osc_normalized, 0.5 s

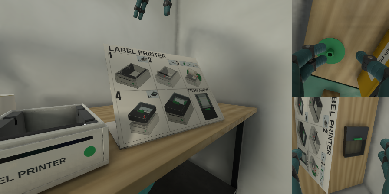R 603 34 385, 22 23 -95, 65 69 32, 126, tips 0 -75 146, 12 74 147, -12 74 147. L 385 727 112, 2 -1 -100, -49 -87 0, 48, tips 0 35 146, 12 -31 147, -12 -31 147. Base. Head 6 7. Camera 184 9 146, 99 10 -12, 10 -100 0

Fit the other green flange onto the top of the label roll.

[0.000, 0.000, 0.000, 0.000, 0.000, 0.000, -1.00, 0.000, 0.000, 0.000, 0.000, 0.000, 0.000, 0.000, 0.000, 0.000, -0.147, 0.250, -0.337, 0.007, 0.015, -0.001, 0.26, 0.000, -0.014, 0.000, 0.000, -0.009, 0.000, 0.000, -0.011, 0.000, 0.000, 0.000, 0.000, 0.000, 0.000]
